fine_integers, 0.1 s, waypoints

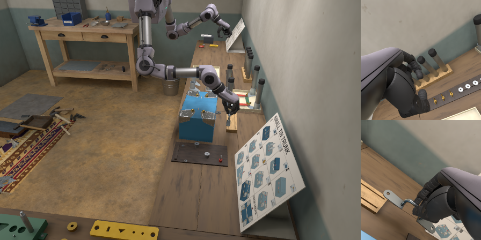R 493 -454 973, 6 -1 -100, 100 2 6, 3, tips 16 38 125, 21 57 125, 5 55 125, -12 43 56, -28 41 51. L 462 358 1123, 5 0 -100, -99 -9 -5, 11, tips 16 -28 108, 22 -65 110, 5 -43 74, -11 -40 66, -27 -38 59. Base. Camera 386 -1548 1623, -11 83 -55, 99 13 0
49284,-45382,97252,21686,22068,558,272,1597,3807,12478,2127,5666,12546,500,5492,12483,-1177,4284,5590,-2785,4066,5066,46198,35826,112283,-22950,20915,-524,1127,1578,-2781,10844,2249,-6478,10987,500,-4338,7409,-1130,-4003,6612,-2706,-3765,5927,0,0,0

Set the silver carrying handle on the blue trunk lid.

44192,-41353,101881,21424,22518,488,0,1787,5431,11877,2113,4923,12272,500,4684,12072,-1156,4197,5583,-2741,3982,5153,46166,35865,112269,-22870,20944,-451,1138,1585,-2784,10844,2217,-6552,11016,500,-4351,7358,-1149,-4001,6621,-2733,-3758,5935,-38,-18,4
